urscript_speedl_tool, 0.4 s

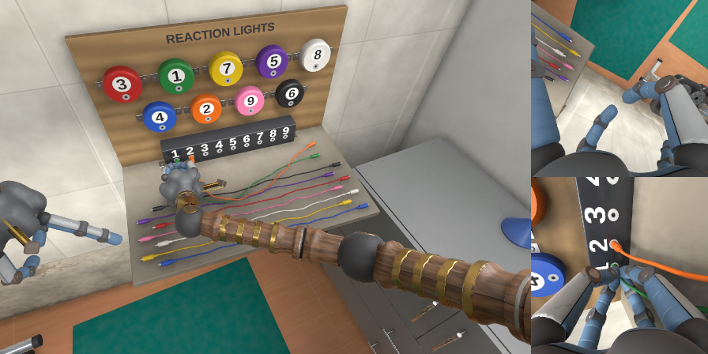R -245 782 682, -31 33 89, -59 67 -45, 2, tips 0 -9 179, 11 1 180, 0 12 180, -11 2 180. L -413 585 286, 0 100 0, 16 0 -99, 19, tips 0 20 163, 146 0 158, -1 -19 162, -146 0 158. Base. Camera 821, 3 77 64, 100 -4 0

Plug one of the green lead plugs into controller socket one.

speedl(in_tool([-0.001, 0.004, -0.014, 0.00, 0.00, 0.00]), a=5) # right
rq_move(218) # right
set_thumb([0.000, -0.059, 0.010]) # right
set_index([0.067, 0.000, 0.016]) # right
set_middle([0.000, 0.066, 0.016]) # right
set_ring([-0.072, 0.000, 0.017]) # right
speedl(in_tool([-0.001, -0.002, 0.001, 0.00, 0.00, 0.00]), a=5) # left
rq_move(230) # left
set_thumb([0.000, 0.000, 0.000]) # left
set_index([0.000, 0.000, 0.000]) # left
set_middle([0.000, 0.000, 0.000]) # left
set_ring([0.000, 0.000, 0.000]) # left
set_base([0.002, 0.000, -0.002])
